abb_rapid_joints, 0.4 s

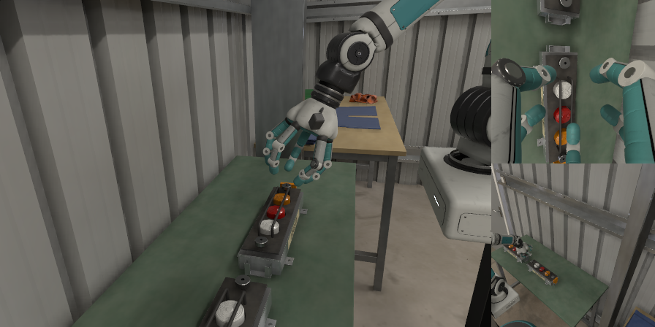R joints -25 -10 137 1 26 74, 457 189 231, 42 20 -89, 63 -77 12, 70, tips 0 -43 147, 41 -13 147, 25 35 147, -25 35 146, -41 -13 146. Torso joints 692. Base. Camera 338 824 490, 29 -89 -35, -95 -30 -4
MoveAbsJ [-25.2,-10.4,136.9,0.6,25.9,73.8], vmax, fine, tool0;
g_MoveTo 69.6;
Set_thumb [0.0,-42.9,146.6];
Set_index [40.7,-13.1,146.6];
Set_middle [25.0,34.7,146.5];
Set_ring [-25.0,34.7,146.3];
Set_little [-40.6,-13.2,146.1];
Set_torso [691.7];
Set_base [0.0,0.0,0.0];

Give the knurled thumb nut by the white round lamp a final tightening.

MoveAbsJ [-25.0,-10.2,136.7,0.9,26.1,73.4], vmax, fine, tool0;
g_MoveTo 69.8;
Set_thumb [0.0,-43.0,146.6];
Set_index [40.8,-13.0,146.5];
Set_middle [25.8,35.0,146.5];
Set_ring [-24.4,34.0,146.3];
Set_little [-40.8,-13.1,146.1];
Set_base [0.1,0.1,0.0];
